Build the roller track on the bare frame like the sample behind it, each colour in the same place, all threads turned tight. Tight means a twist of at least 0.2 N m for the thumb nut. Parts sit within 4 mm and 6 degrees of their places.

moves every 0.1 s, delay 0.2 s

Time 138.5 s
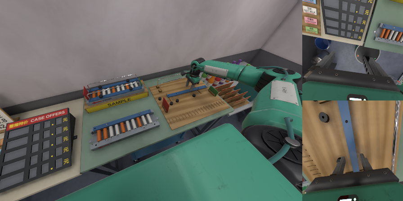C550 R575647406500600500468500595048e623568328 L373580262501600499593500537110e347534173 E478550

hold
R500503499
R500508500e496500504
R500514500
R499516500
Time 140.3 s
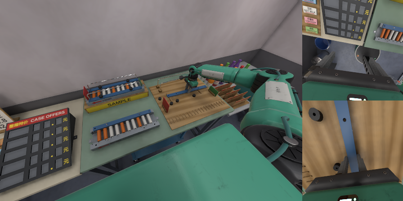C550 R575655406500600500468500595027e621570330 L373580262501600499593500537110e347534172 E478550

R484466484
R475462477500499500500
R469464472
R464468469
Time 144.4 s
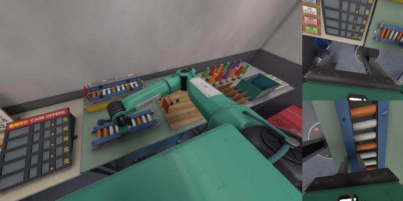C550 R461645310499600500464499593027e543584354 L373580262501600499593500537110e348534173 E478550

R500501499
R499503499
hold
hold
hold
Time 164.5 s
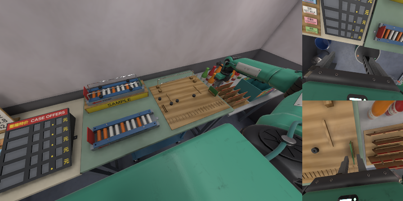C550 R627640402500600500593500536026e637564311 L373580262501600499593500537110e347535173 E478550

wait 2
R500504499
R500509499
R500515499
R500517499
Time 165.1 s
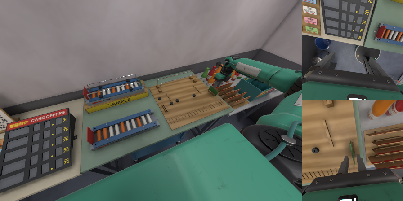C550 R627641402500600500593500536026e637564312 L373580262501600499593500537110e347535173 E478550

R500516499
R499512499
R499506499
hold
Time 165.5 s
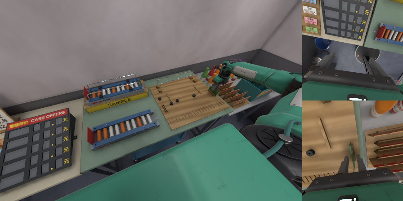C550 R627648402500600500593500536026e636566313 L373580262501600499593500537110e347535173 E478550

hold
R500499498500500500474
hold
hold
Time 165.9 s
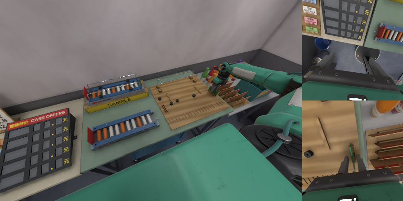C550 R627649402500600500593500536013e636566313 L373580262501600499593500537110e347535173 E478550

hold
R500497499
R500492499
R499485499
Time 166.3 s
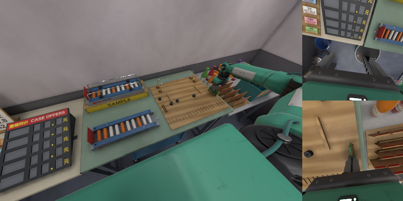C550 R627649402500600500593500536003e636566313 L373580262501600499593500537110e347535173 E478550

R494476497
R486471493
R472474485
R460482478
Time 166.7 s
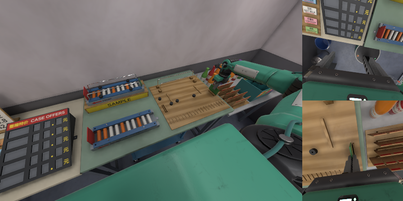C550 R624641401500600500593500536003e637564310 L373580262501600499593500537110e347535173 E478550

R452488475
R450490474
R449491474
R450491474
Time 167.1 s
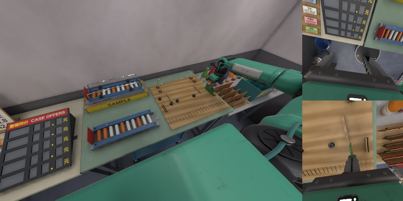C550 R606635391501600501593499536003e640562306 L373580262501600499593500537110e347534173 E478550

R449492474
R449493474
R449494474
R451495475e493501513
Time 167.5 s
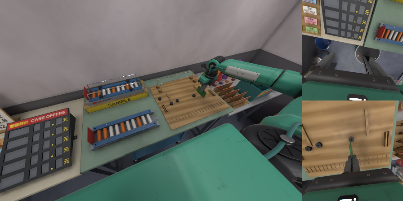C550 R584632381500600501593499536003e640562307 L373580262501600499593500537110e347534173 E478550

R458497478
R465497482
R471498484
R473498485
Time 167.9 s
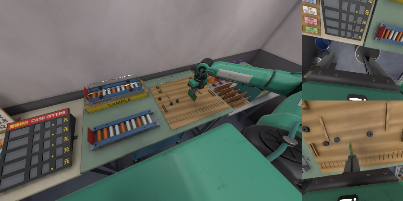C550 R566631372500600500593500536003e637563312 L373581262501600499593500537110e347535173 E478550

R466498482
R457499478e484505522
R451500475e479505527
R450500475
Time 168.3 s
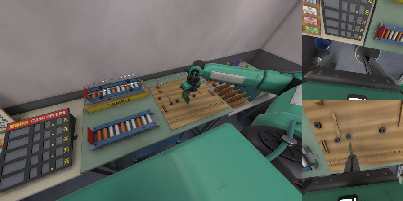C550 R552631365500600500593500536003e632565319 L373581262501600499593500537110e347535173 E478550

R450501474
R450502474
R450503474
R450504474e460512531
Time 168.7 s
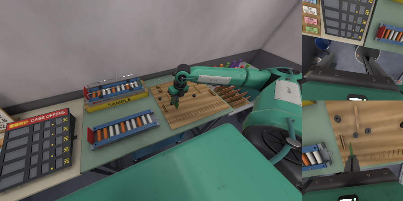C550 R530631354500600500593500536003e620569331 L373580262501600499593500537110e347534173 E478550

R450504474e457511530
R453505475e455511527
R462510480e462513520
R474515486e471511513
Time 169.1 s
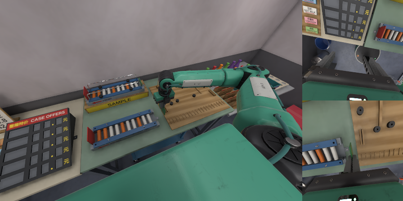C550 R509633344500600500593500536003e602573344 L373580262501600499593500537110e348534173 E478550

R487516492e485509506
R496514497e494508501
R500509499
R501503499
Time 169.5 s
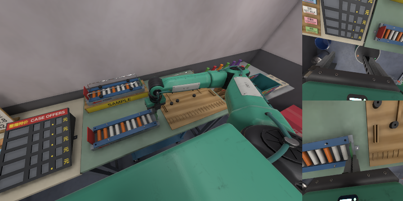C550 R502639340500600500593500536003e595578347 L373580262501600499593500537110e348534173 E478550

hold
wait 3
R502499500
hold
hold
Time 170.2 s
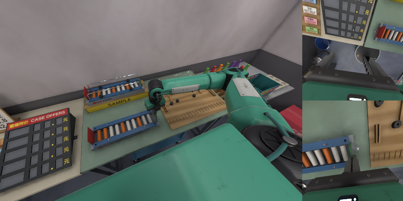C550 R502640340500600500593500536003e595578347 L373581262501600499593500537110e348535173 E478550

hold
R501501500
R501503500501499500500
R501505499
R501504499
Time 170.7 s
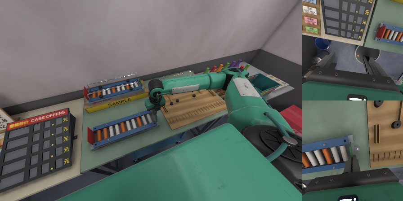C550 R502641340500600500593500536003e595579347 L373581262501600499593500537110e348535173 E478550

R501502499
hold
R501500499
hold
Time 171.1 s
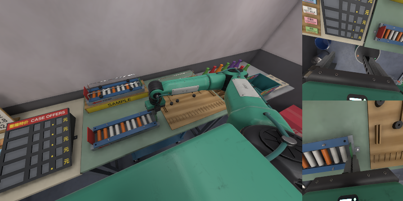C550 R502643340500600501593500537003e595579347 L373581262501600499593500537110e348535173 E478550

hold
R501499499499500500500
hold
R501501500
R501504500
R501505499
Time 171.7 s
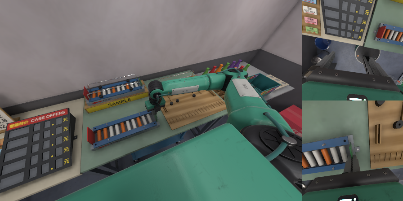C550 R502643340500600500593500537003e595579347 L373581262501600499593500537110e348535173 E478550

R502505499
hold
hold
R501499500500499500500
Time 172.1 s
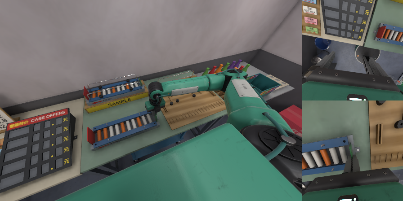C550 R502645340500600500593500537003e595580346 L373581262501600499593500537110e348535173 E478550

hold
hold
R501497500
R501494500
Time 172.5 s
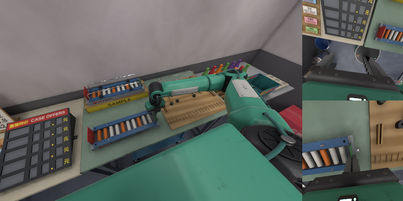C550 R502645340500600499593500537003e595580346 L373581262501600499593500537110e348535173 E478550

R501492499
R501492499
R501495499
hold
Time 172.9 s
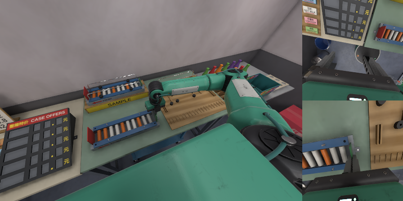C550 R502643340500600500593500537003e595579346 L373581262501600499593500537110e348535173 E478550

hold
R501501500500501500500
R501502500499501500500
hold
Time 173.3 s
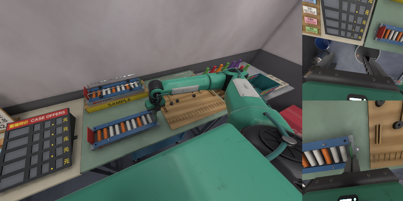C550 R502642340500600500593500537003e595579346 L373581262501600499593500537110e348535173 E478550

hold
hold
R501502499
R501504499
R501505499
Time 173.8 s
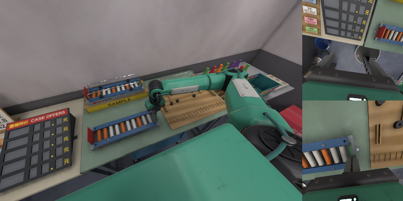C550 R502643340500600499593500537003e595580346 L373581262501600499593500537110e348535173 E478550

R501504500
R501502500
hold
hold
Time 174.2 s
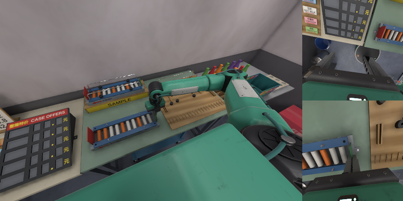C550 R502645340500600499593501537003e595581346 L373581262501600499593500537110e348535173 E478550

R501504499
R501510499
R501512500
R501511500
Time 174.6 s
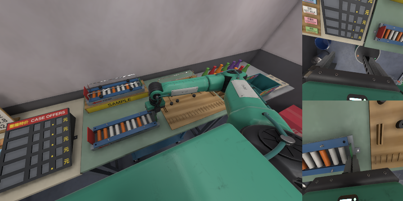C550 R502647340500600499593500537003e595582346 L373581262501600499593500537110e348535173 E478550

R501507499
hold
hold
hold
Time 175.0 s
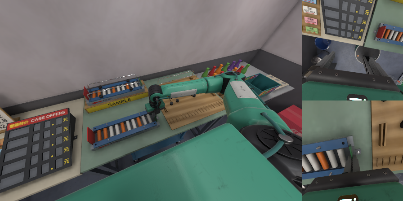C550 R502650341500600499593500537003e594583346 L373581262501600499593500537110e347535173 E478550

R501500500499500499513
hold
hold
hold
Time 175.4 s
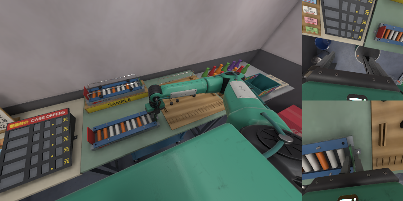C550 R502650341501600499593500537016e594583346 L373581262501600499593500537110e348535173 E478550

R501495499
R501489499501500501500
R502481500501498501503
R503474503501495500500
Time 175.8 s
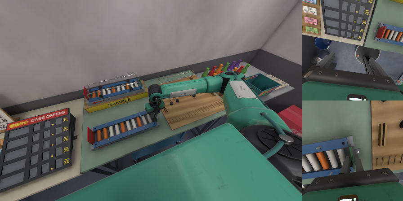C550 R502648340500600499593500537016e594582346 L373581262501600499593500537110e348535173 E478550

R503475507501489500503
R503484511501484501500e503488501
R505494513500481500503e504489501
R506499515500481500500
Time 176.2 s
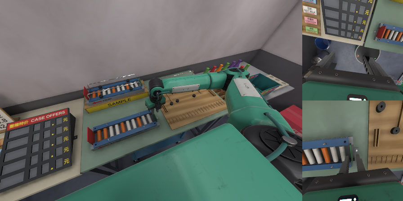C550 R503639343500600500587500550022e596577346 L373581262501600499593500537110e348535173 E478550

R505500515500480500504
R505501515500480500500
R505501514500480500504
R505502514500481500500
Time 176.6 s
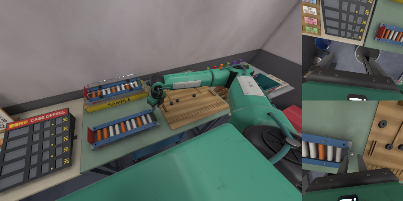C550 R505639350500600500569500573029e597574346 L373580262501600499593500537110e348534173 E478550

R505502514500481500500
R505501515500480500500
R505501515500480500505
R505502515500480500500
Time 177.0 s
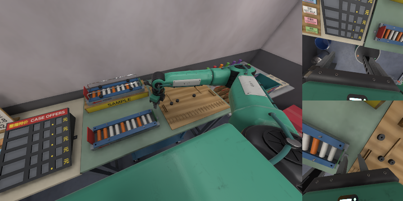C550 R507640356500600500545500589033e598574346 L373580262501600499593500537110e348534173 E478550

R505502514500480500500
R505502514501480501500
R505503514501481501503
R505503515500481500500
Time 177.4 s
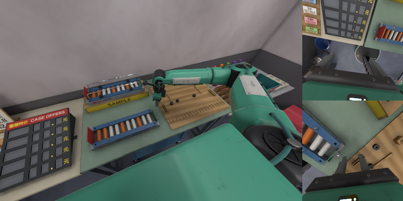C550 R508641362500600500517500598038e599573345 L373580262501600499593500537110e348534173 E478550

R504503515500480500500e497496502
R504504515500480500500
R505504514500480500500
R505504513500480500500
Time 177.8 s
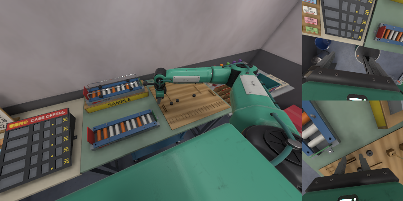C550 R510643369500600500489500599041e599572346 L373580262501600499593500537110e348534173 E478550

R505504514501480500500
R505505514500480500500
R505505515500481500500
R505505515500481501500
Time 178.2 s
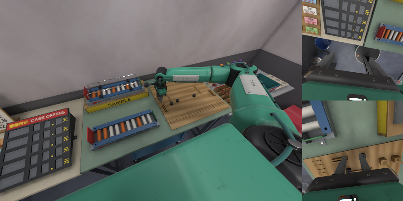C550 R512645375500600500460500592041e599572346 L373580262501600499593500537110e347535173 E478550

R505505514500480500500
R505505514500480500500
R504504513501482500500
R504503511501485500500
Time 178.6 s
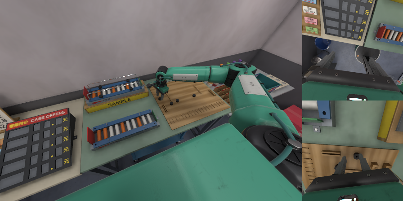C550 R514647382500600500436500577041e598573346 L373580262501600499593500537110e347535173 E478550

R503502507500490500500
hold
hold
hold
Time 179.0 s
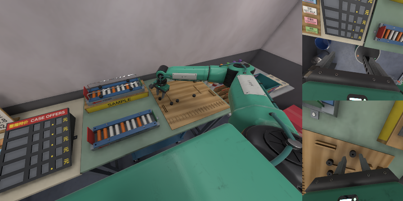C550 R515649385500600500425500566041e597573346 L373580261501600499593500537110e348535173 E478550

hold
R501504499
R501509499
R501514499
R500516500
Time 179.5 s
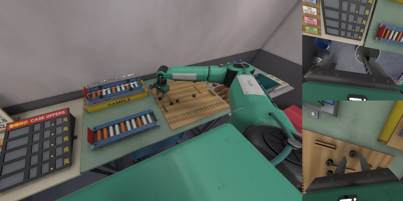C550 R515651385500600500425500566041e597574346 L373580262501600499593500537110e348535173 E478550

R500515500e496504501
R501512499e497502501
hold
hold
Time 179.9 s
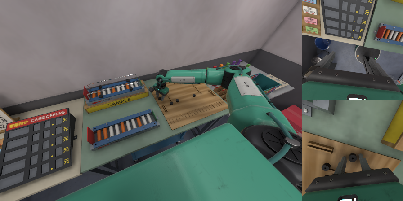C550 R515657385500600500425500566041e596576347 L373580261501600499593500537110e348535173 E478550

R501499499
hold
R500500499500500500474
hold
R501499500
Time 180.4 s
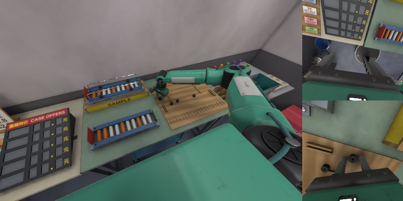C550 R515657385500600500425500566041e596576347 L373580261501600499593500537110e348535173 E478550

hold
R501498499
R500493499
R498486498500498500500
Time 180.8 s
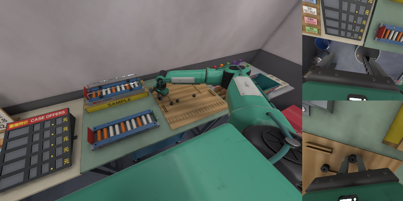C550 R515657385500600500425500566024e596576347 L373580261501600499593500537110e348535173 E478550

R491480493500493500500
R484477487500488500500
R477481483500484500500
R474487482500482500500
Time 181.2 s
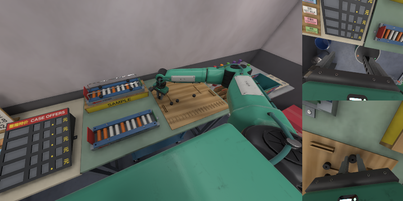C550 R512652383500600500421500561024e595573348 L373580261501600499593500537110e347535173 E478550

R473490481500480500500
R473490481500480500500
R473491480500481501500
R473492480500481501500
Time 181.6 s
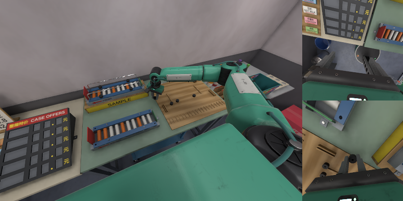C550 R501646376500600500407500538024e588572351 L373580261501600499593500537110e348534173 E478550

R473492480500480500500
R473492480500480500500
R473493481500481500500e476496507
R474493481500481500500e473494507
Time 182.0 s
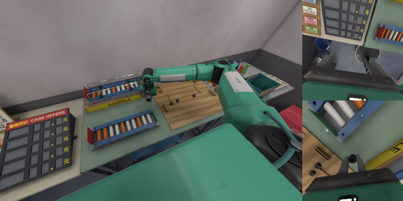C550 R489643368500600501400500510024e579572354 L373580261501600499593500537110e348535173 E478550

R474493480500481500500e473496506
R474494480500481500500
R473495480500480501500
R473495480500480501500
